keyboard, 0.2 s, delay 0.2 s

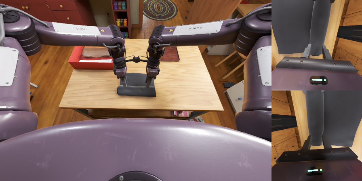R 75 528 327, -14 93 -34, 0 34 94, 37. L -67 530 331, 14 93 -33, 1 -34 -94, 37. Base. Head 0 63. Camera 604, 0 89 46, 100 0 0

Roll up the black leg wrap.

R> r7 s7 i6 z5 L> r7 s8 i6 z4
